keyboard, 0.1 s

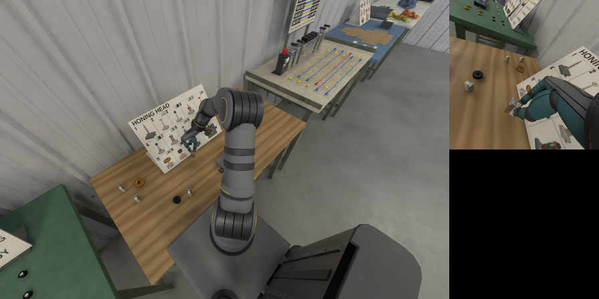R -154 613 465, 8 96 -25, -99 6 -8, 1, tips 12 28 105, 14 45 106, 6 37 54. Base. Camera 760, 0 80 61, 100 0 0

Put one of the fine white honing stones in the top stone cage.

> d23 r11 w12 k1 e7 x1
